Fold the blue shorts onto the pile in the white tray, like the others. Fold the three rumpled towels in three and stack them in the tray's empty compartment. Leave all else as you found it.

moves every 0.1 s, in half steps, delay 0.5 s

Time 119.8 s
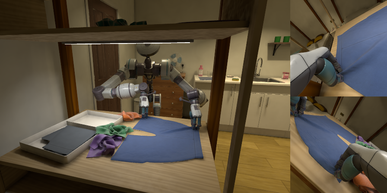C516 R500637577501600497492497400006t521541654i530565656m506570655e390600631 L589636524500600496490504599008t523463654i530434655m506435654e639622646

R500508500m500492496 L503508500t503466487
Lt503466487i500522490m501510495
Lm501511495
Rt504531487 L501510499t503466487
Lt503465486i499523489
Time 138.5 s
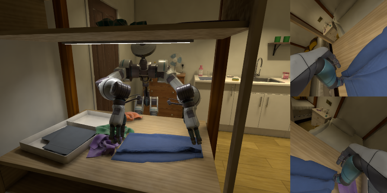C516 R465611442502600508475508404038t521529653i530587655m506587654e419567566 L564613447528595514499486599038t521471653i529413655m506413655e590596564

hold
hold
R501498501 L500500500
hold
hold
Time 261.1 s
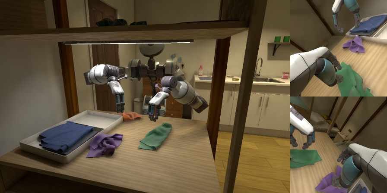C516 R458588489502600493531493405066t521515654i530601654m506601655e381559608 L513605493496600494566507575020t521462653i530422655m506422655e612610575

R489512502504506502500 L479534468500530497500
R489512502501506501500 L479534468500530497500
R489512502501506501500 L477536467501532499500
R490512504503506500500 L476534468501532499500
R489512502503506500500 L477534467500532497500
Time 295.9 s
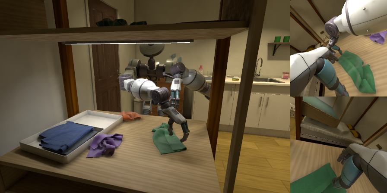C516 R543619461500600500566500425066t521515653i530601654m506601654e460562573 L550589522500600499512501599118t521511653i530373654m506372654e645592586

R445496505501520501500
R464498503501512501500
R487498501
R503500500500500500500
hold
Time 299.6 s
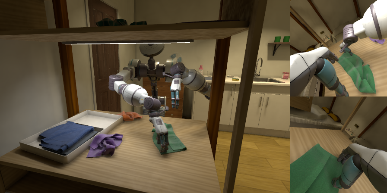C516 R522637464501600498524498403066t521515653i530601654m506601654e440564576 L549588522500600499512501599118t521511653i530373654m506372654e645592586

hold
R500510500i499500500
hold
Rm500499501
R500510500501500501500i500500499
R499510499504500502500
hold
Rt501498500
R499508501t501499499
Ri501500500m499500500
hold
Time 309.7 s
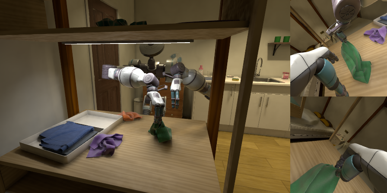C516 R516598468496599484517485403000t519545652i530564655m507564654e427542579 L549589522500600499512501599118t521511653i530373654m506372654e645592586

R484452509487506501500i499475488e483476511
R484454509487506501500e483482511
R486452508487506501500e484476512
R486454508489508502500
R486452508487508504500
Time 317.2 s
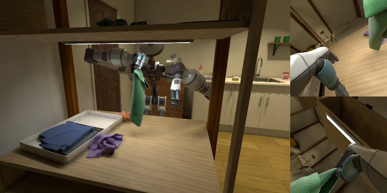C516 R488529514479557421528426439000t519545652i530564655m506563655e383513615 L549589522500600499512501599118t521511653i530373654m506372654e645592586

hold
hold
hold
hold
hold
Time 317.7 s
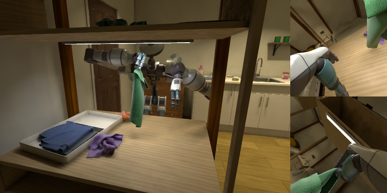C516 R488529514479557421528426439000t519545652i530564655m506563655e383513615 L549589522500600499512501599118t521511653i530373654m506372654e645592586

hold
hold
hold
hold
hold
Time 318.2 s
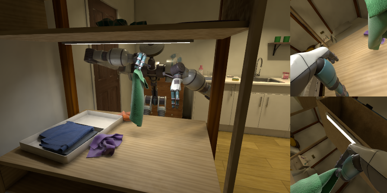C516 R488529514479557421528426439000t519545652i530564655m506563655e383513615 L549589522500600499512501599118t521511653i530373654m506372654e645592586

hold
hold
hold
hold
hold
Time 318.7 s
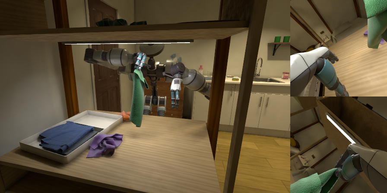C516 R488529514479557421528426439000t519545652i530564655m506563655e383513615 L549589522500600499512501599118t521511653i530373654m506372654e645592586

hold
hold
hold
hold
hold
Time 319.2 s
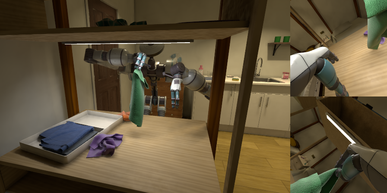C516 R488529514479557421528426439000t519545652i530564655m506563655e383513615 L549589522500600499512501599118t521511653i530373654m506372654e645592586

hold
hold
hold
hold
hold
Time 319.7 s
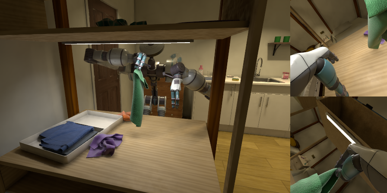C516 R488529514479557421528426439000t519545652i530564655m506563655e383513615 L549589522500600499512501599118t521511653i530373654m506372654e645592586

hold
hold
hold
hold
hold
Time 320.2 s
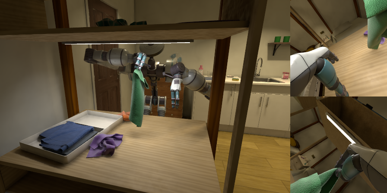C516 R488529514479557421528426439000t519545652i530564655m506563655e383513615 L549589522500600499512501599118t521511653i530373654m506372654e645592586

hold
hold
hold
hold
hold
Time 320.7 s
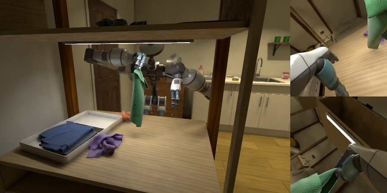C516 R488529514479557421528426439000t519545652i530564655m506563655e383513615 L549589522500600499512501599118t521511653i530373654m506372654e645592586

hold
hold
hold
hold
hold
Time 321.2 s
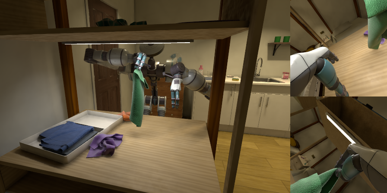C516 R488529514479557421528426439000t519545652i530564655m506563655e383513615 L549589522500600499512501599118t521511653i530373654m506372654e645592586

hold
hold
hold
hold
hold
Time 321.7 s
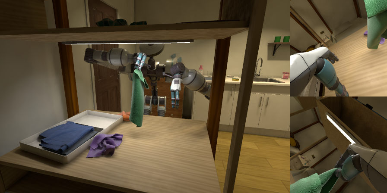C516 R488529514479557421528426439000t519545652i530564655m506563655e383513615 L549589522500600499512501599118t521511653i530373654m506372654e645592586

hold
hold
hold
hold
hold
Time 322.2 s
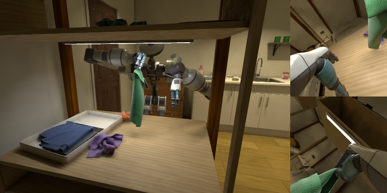C516 R488529514479557421528426439000t519545652i530564655m506563655e383513615 L549589522500600499512501599118t521511653i530373654m506372654e645592586

hold
hold
hold
hold
hold
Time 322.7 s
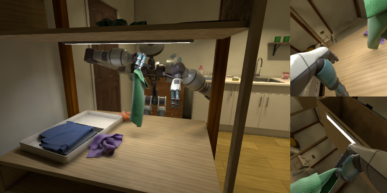C516 R488529514479557421528426439000t519545652i530564655m506563655e383513615 L549589522500600499512501599118t521511653i530373654m506372654e645592586

hold
hold
hold
hold
hold
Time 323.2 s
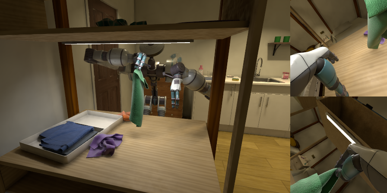C516 R488529514479557421528426439000t519545652i530564655m506563655e383513615 L549589522500600499512501599118t521511653i530373654m506372654e645592586

hold
hold
hold
hold
hold
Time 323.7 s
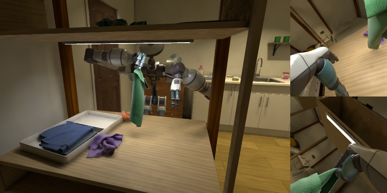C516 R488529514479557421528426439000t519545652i530564655m506563655e383513615 L549589522500600499512501599118t521511653i530373654m506372654e645592586

B493501497
B479502491
B464504484
B457505481
B460505483
B474503489
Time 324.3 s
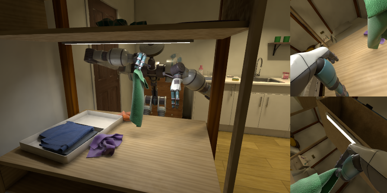C516 R488529514479557421528426439000t519545652i530564655m506563655e383513616 L549589522500600499512501599118t521511653i530373654m506372654e645592587

hold
hold
hold
hold
hold
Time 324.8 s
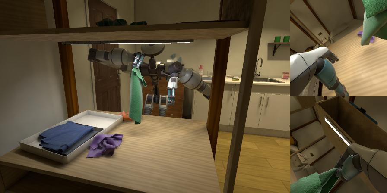C516 R484527535475556421524425439000t519545652i530564655m506564655e385513641 L546587540500600499517501598118t521511653i530373654m506372654e644592598

hold
hold
hold
hold
hold
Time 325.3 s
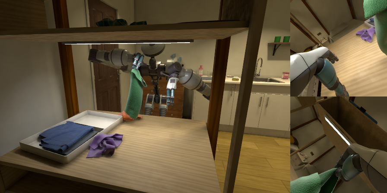C516 R483529533475557422524426438000t519545652i530564655m506564655e384513641 L545589538500600500518500598118t521511653i530373654m506372654e644592597

hold
hold
hold
hold
hold
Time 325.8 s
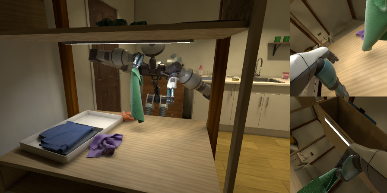C516 R483529533475557422524426438000t519545652i530564655m506564655e384513641 L545589538500600500518500598118t521511653i530373654m506372654e644592597

hold
hold
hold
hold
hold
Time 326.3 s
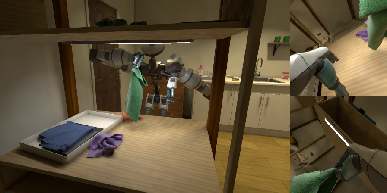C516 R483529534475557422524426438000t519545652i530564655m506564655e385513641 L545589539500600499518501598118t521511653i530373654m506372654e644592597

hold
hold
hold
hold
hold
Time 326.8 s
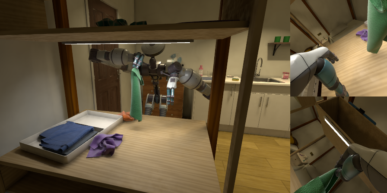C516 R483529534475557422524426438000t519545652i530564655m506564655e385513641 L545589539500600499518501598118t521511653i530373654m506372654e644592597

hold
hold
hold
hold
hold
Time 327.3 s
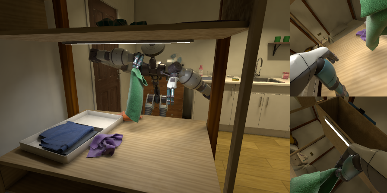C516 R483529534475557422524426438000t519545652i530564655m506564655e385513641 L545589539500600499518501598118t521511653i530373654m506372654e644592597

hold
hold
hold
hold
hold
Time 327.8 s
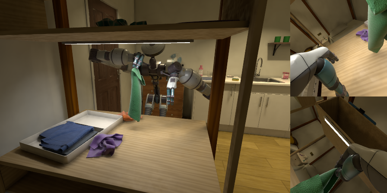C516 R483529534475557422524426438000t519545652i530564655m506564655e385513641 L545589539500600499518501598118t521511653i530373654m506372654e644592597

hold
hold
hold
hold
hold
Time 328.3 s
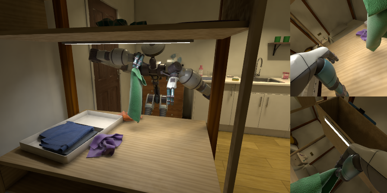C516 R483529534475557422524426438000t519545652i530564655m506564655e385513641 L545589539500600499518501598118t521511653i530373654m506372654e644592597

hold
hold
hold
hold
hold
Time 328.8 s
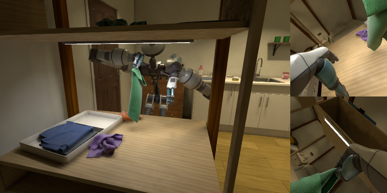C516 R483529534475557422524426438000t519545652i530564655m506564655e385513641 L545589539500600499518501598118t521511653i530373654m506372654e644592597

hold
hold
hold
hold
hold
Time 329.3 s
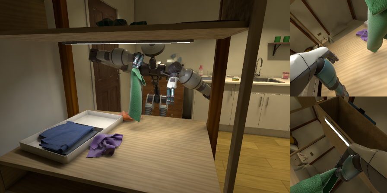C516 R483529534475557422524426438000t519545652i530564655m506564655e385513641 L545589539500600499518501598118t521511653i530373654m506372654e644592597

hold
hold
R500502500 L500498500
L500494500
Re500494500 L500488500e492502500
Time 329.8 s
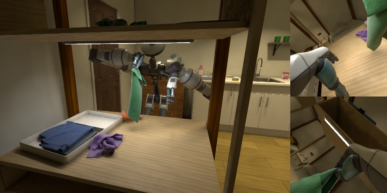C516 R483529534475557422524426438000t519545652i530564655m506564655e385513641 L545589539500600499518501598118t521511653i530373654m506372654e644592597

Re500490500 L500484500e489500502
R500500500e501488499 L500480500e491492502
Re500488497 L500476500e493486501
Re501484499 L500470500e491482502
R500502500e501482499 L500466500e493476504
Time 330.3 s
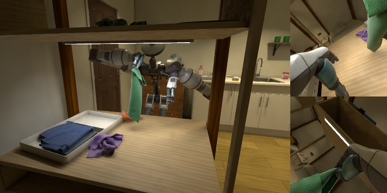C516 R483529534475557422524426438000t519545652i530564655m506564655e384513641 L545588539500600499518501598118t521511653i530373654m506372654e643592597

Re501480499 L500464500e494472505
Re501478499 L500460500e494468505
Re503476500 L499458501e494464505
R499504499e503474500 L500456500e495460507
Re506472500 L500454500497500500500e497458508
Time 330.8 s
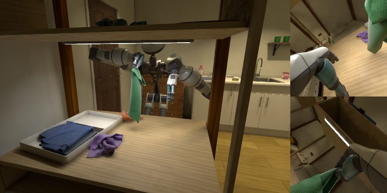C516 R483529534475557422524425438000t519545652i530564655m506564655e385509641 L545581539500600499518501598118t521511653i530373654m506372654e641588598

Re506472500 L500452500e497458508
Re507474502 L501452501e494458508
R500502500e507472502 L501450501e494456508
Re508474503 L500452500e495454510
Re508474506 L499456501e494456511
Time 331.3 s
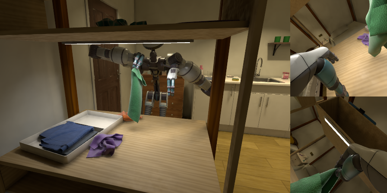C516 R483529534475557422524425438000t519545652i530564655m506564655e385504641 L545571539500600499518501598118t521511653i530373654m506372654e640580599

Re510470507 L500456500e495456515
R500500500e514466509 L500460500e498456518
Re515464511 L500464500e498456521
R501500501e516462512 L501468501e499458523
Re515468513 L501472501e496466520
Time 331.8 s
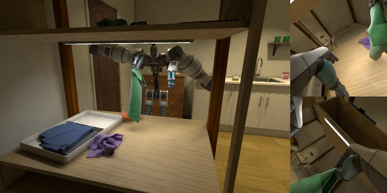C516 R483530534475557422524426438000t519545652i530564655m506564655e387495642 L545557539500600498518502598118t521511653i530373654m506372654e638567601

R500500500e514476512 L500478500e495474515
R500498500e511482509 L497484500e492482512
Re508484509 L499486499500500500500e493486510
R500496500 Le494492508
R500496500 L500498500501500499500
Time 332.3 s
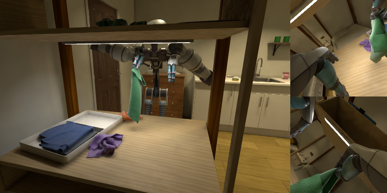C516 R483529534475557422524425438000t519545652i530564655m506564655e391486645 L545546539500600498518502598118t521511653i530373654m506372654e637555606

L500500500
hold
hold
L500494500
hold
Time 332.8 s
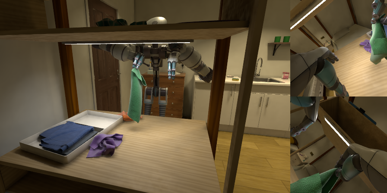C516 R483529534475557422524426438000t519545652i530564655m506564655e393483646 L545543539500600499518501598118t521511653i530373654m506372654e636553609

hold
hold
R500498500
hold
hold
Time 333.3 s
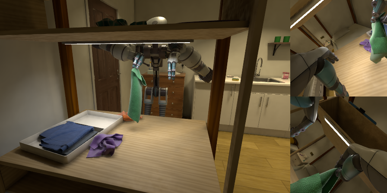C516 R483529533475557422524426438000t519545652i530564655m506564655e393482646 L545544539501600499518501598118t521511653i530373654m506372654e635553609

hold
hold
hold
hold
hold
